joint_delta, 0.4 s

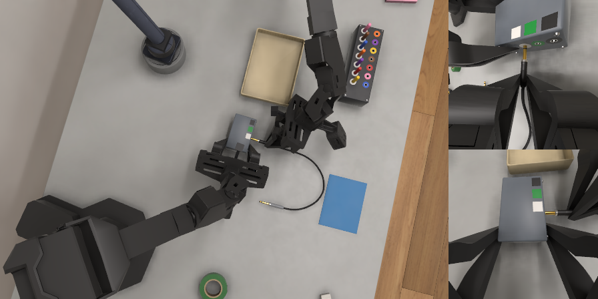R joints 44 7 133 66 34 71, 248 -146 828, -10 61 -78, 99 13 -2, 50. L joints 56 52 54 42 59 37, 316 -112 828, -30 -58 -76, -8 81 -59, 7. Camera 263 -256 1683, -5 11 -99, 92 38 0

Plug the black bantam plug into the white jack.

R501500500500500500496 L503493513500489499496
